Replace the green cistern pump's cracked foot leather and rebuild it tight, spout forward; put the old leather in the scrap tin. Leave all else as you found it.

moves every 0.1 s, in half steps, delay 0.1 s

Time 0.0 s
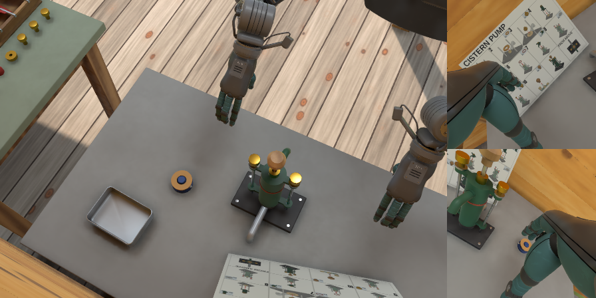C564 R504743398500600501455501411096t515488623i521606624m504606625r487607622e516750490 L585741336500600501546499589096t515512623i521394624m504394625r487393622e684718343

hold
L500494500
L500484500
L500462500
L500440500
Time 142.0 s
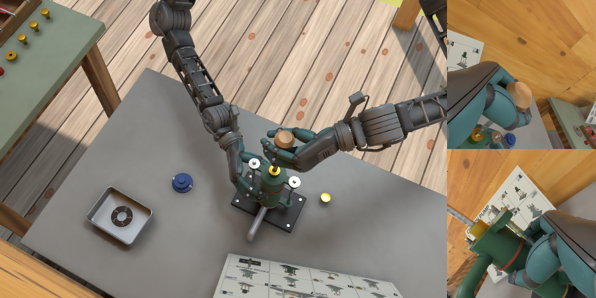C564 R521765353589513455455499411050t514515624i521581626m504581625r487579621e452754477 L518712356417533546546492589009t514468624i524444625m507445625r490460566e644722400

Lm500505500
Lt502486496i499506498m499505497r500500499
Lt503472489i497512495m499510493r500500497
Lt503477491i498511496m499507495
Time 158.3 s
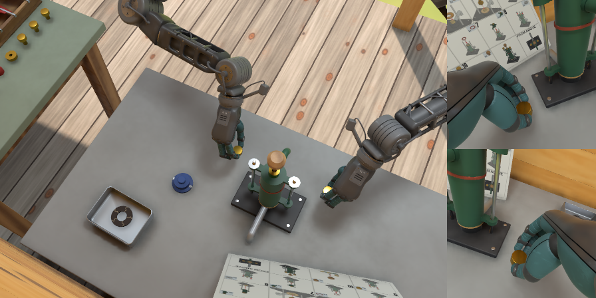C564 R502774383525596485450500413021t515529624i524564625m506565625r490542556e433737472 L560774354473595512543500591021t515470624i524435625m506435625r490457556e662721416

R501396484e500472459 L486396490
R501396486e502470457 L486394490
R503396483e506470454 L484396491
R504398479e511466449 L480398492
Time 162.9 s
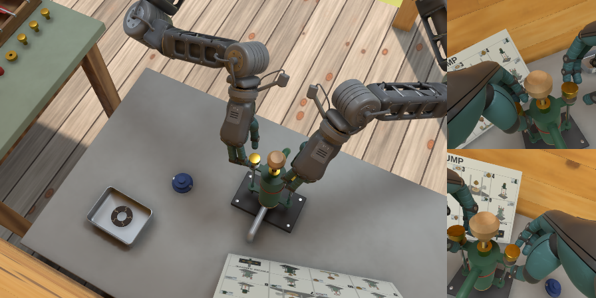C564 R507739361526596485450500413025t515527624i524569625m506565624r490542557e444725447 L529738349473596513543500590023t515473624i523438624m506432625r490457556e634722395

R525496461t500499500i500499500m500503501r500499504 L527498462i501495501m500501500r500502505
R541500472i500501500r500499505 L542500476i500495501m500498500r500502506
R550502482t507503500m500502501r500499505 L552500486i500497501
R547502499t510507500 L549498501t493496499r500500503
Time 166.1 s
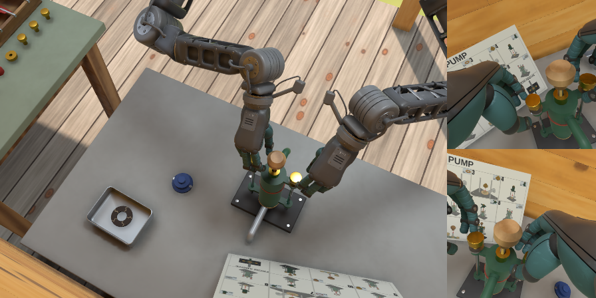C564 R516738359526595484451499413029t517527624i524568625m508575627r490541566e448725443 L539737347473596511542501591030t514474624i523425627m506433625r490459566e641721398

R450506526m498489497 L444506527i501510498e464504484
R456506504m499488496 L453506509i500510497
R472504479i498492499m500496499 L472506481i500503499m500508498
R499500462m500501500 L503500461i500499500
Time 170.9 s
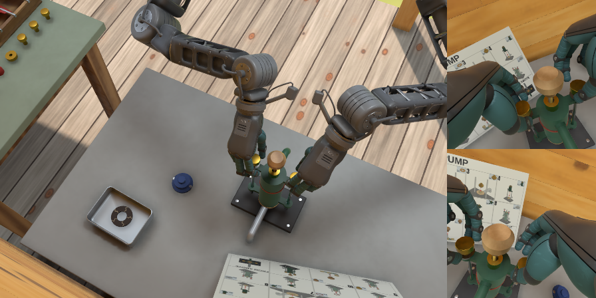C564 R515739354526596485450500413028t515525624i523568625m506567625r490541566e451724441 L534738346473596513543500590027t515474624i524432625m507432625r490459566e638721396

R488502543t499500500 Lm500501500
R466502533
R453504529m498490497
R454504515m499487497 L509502506m500499500
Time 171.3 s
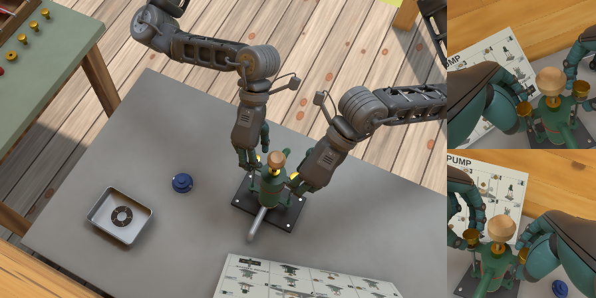C564 R512739360526595484451499413033t515526624i525574626m507576627r490541566e446726446 L534738346473596512543500590027t515474624i524432625m506433625r490459566e638721396

R463504489i498491499m500491498e483490507 L532502506
R487502466i499492499m500499500e502486489 L530502509
R513500461i500498500m500502501 L506502519
R535500471 L475504527i499509499m500501500
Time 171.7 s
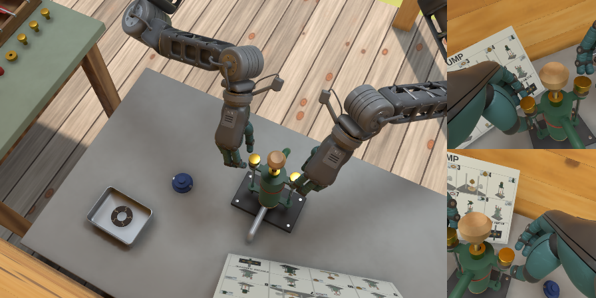C564 R507739357526596485450500413026t514525624i523566625m506565625r490541566e445724445 L538738347473595512543501590032t515474624i525424626m506432625r490459566e642720398

R545502479i500501500 L456504527i499513498
R548504495t511507500i500501500m500501500 L452506513i498514497
R536502518t510511500 L463504489i499507498m501511498
R513500536t503504500 L488502468i500499501m500509498
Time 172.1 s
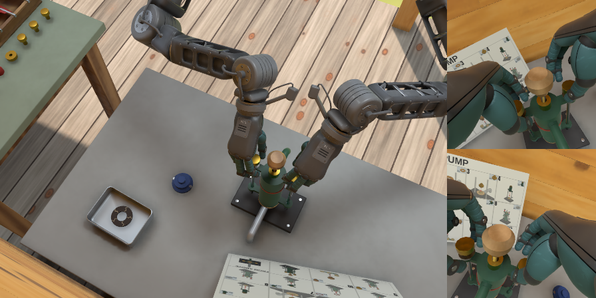C564 R515739355526596486450500413028t515525624i523567625m506568625r490541566e451724441 L530738349473596512543500590027t515474624i523436624m506429626r490459566e635722395

R489500539t499500500 L514500465i501496501m500502499
R467502533 L535500471m500499500
R455504529m499490497e460500528 L545500481t497498500i500498500
R456504512m499486496 L548500497t493494499
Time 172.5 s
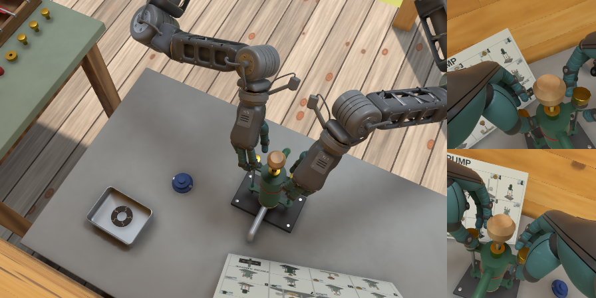C564 R512739361526595484450499413034t515526624i525575626m507576627r490541566e445726446 L533738344473595513543500590033t521481625i524433625m507433625r490459566e637721396

R465504486i498490499 L538500519t493490499
R485500466i499491498m500499500 L513502536t498496499
R511500461i500497499m500503501 L485500538t501500500
R533498469i500501500 L464502533
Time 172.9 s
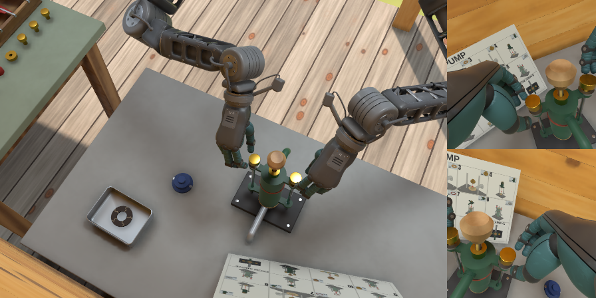C564 R507739357526596485450500413026t514525624i523566625m506565624r490541566e445724445 L539738347473596512542501591028t513473624i523426626m507433625r490459566e642721398

R543502480t505504500 L449504530i501510499
R546504495t510509500 L448504516i500513498
R534502520t508511499 L461504489m501510498e464498482
R513502538t502504499 L486502468i500501500m500509498
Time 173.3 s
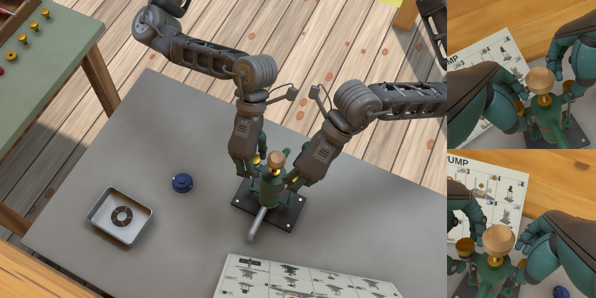C564 R515739354526596486450500413028t515525625i524568625m506568625r490541566e451724441 L530738350473596512543500590028t515474624i524434625m507429626r490459566e635722395

R489500539t499500500 L513500463i500498501m500502500
R468502533 L535500471m500499500
R455504529m498490498e460500528 L548500483i500498501
R456506512m498486497 L548500497t492494499i500499500
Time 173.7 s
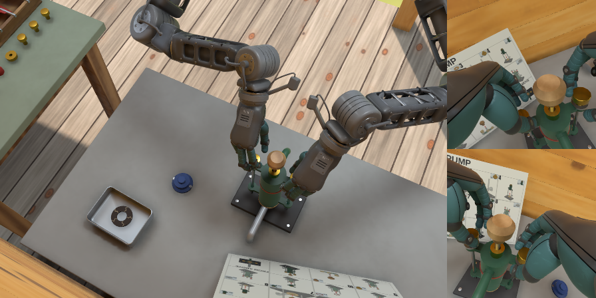C564 R512739361526595484450499413034t516526624i526575626m507576627r490541566e445726446 L533739344473595513543500590033t521481625i524433626m507433625r490459566e638720396

R467504486i497489498 L536500520t493491499
R485502466i498491499m500499500 L511502537t498496499
R511498461i500497500m501503501 L487500537t501500500
R531498470i501501501 L464502533
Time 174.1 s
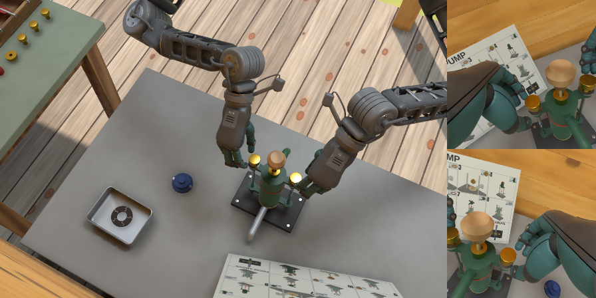C564 R507740357526596486450500413026t514525625i523566625m506565625r490541566e445724445 L539738347473596512542501591029t514473624i524426626m507432625r490459566e642720398

R545502479i501502500 L449504530i500510498
R546504495t510509500 L448504516i499513498
R534502518t507511499 L461504489m500510498
R513500536t502504500 L488502468i500501500m500509498
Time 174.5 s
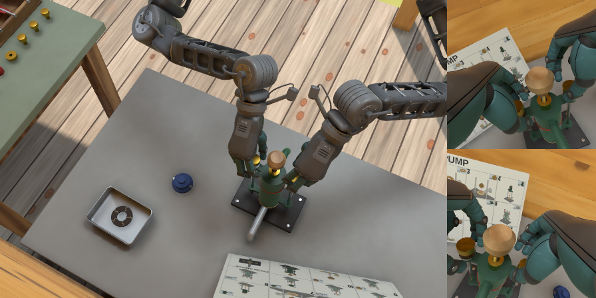C564 R515739355526596486450500413027t516525625i524567625m507568626r490541566e451725442 L530738350473596512543500590028t515474624i524434625m507429626r490459566e635722395

R489500539t499500500e475506519 L513500463i500498501m500503500
R468502533t498498500e462502526 L535500471i500497501m500500501
R453504529m498490497 L546502483m500498501
R456504512m498486496 L548500497t493494499i500499500
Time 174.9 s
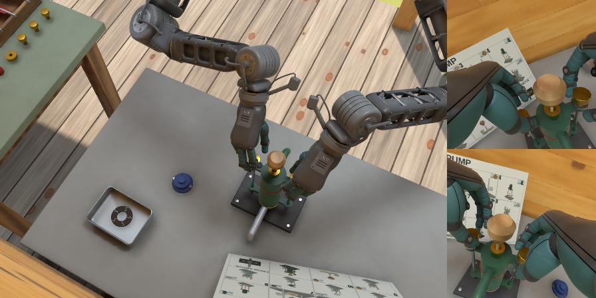C564 R512739361526595484450499413034t515526624i526575626m507576628r490541566e445725446 L533739344473595513543500590033t521481625i524433626m506433625r490459566e637721396

R467504486i497490499 L538500519t493491499
R485502466i498491499m500499500 L511500537t498496500
R509500462i499497500m500503501 L485500538t500499500
R531498470i500501500 L464502533t501501500i500505499
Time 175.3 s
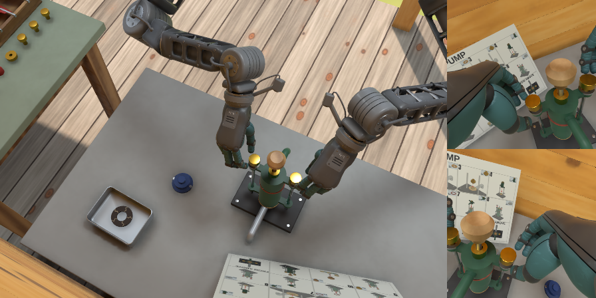C564 R507740357526596485450500413026t514525624i523566625m506565625r490541566e445724445 L539738347473596512542501591029t513473624i523426626m506432625r490459566e642721398

R545500479t505504500 L449504530t501501500i500510498e467506486
R546504495t510509500 L448504516t501501500i500513498
R536502518t509512499 L461504489i500508498m501510498
R513502538t502504500 L488502468i500501500m500509498
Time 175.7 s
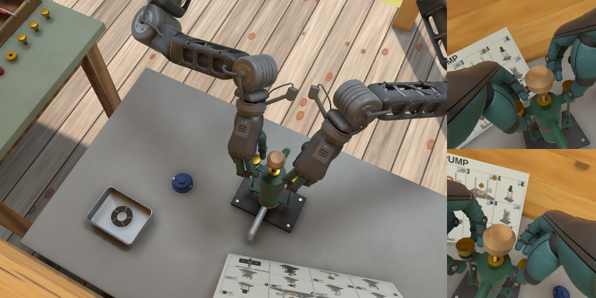C564 R515740355526596486450500413028t515525624i523568625m506568625r490541566e451724442 L530739350473596512543500590028t515474624i524434625m507429626r490459566e635722395

R489500539t499500500 L513500463i500498501m500503499
R468502533t498498500m500496499 L535500471i500497501m500499500
R453504529m499490497e460500528 L546502483
R465504511m498486496 L536500497t492494499
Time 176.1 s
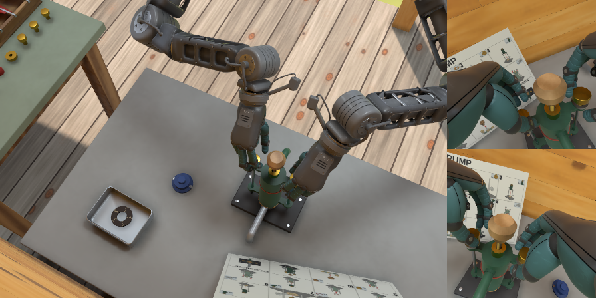C564 R512739361526595484451499413034t515527624i526574626m507578628r490541566e446726446 L533739344473595513543500590033t521481625i524433625m507433625r490459566e637721396

R495504485i497490498m499490497 L503500518t493491498
R516500475i498490498m500499500 L481500528t498496499
R513500483i499492498m500502501 L487500517t501500500
R505500495m500503501
